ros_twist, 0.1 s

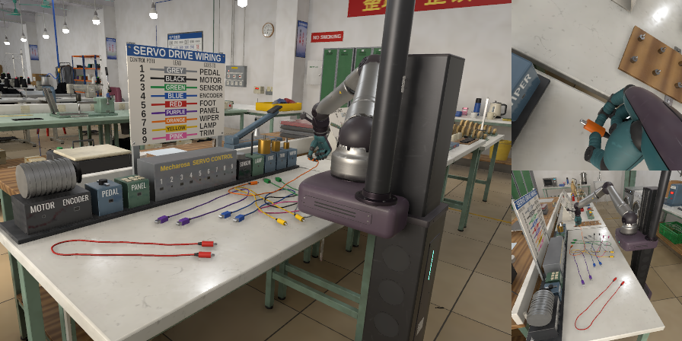R 484 -457 55, 17 36 -92, -7 -92 -37, 2, tips 18 34 106, 19 57 108, 6 45 63, -10 43 56, -22 42 51. Base. Camera -344 893 403, 63 -74 -25, -75 -66 4

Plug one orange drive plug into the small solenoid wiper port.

twist: {linear: {x: 0.000, y: 0.000, z: 0.000}, angular: {x: 0.00, y: 0.00, z: 0.00}}
gripper: {position: 0.000}
thumb: {thumb_x: 0.000, thumb_y: -0.030, thumb_z: 0.020}
index: {index_x: 0.000, index_y: 0.020, index_z: 0.020}
middle: {middle_x: 0.000, middle_y: 0.000, middle_z: 0.000}
ring: {ring_x: 0.000, ring_y: 0.000, ring_z: 0.000}
little: {little_x: 0.000, little_y: 0.000, little_z: 0.000}
cmd_vel: {linear: {x: 0.000, y: 0.000}, angular: {z: 0.00}}
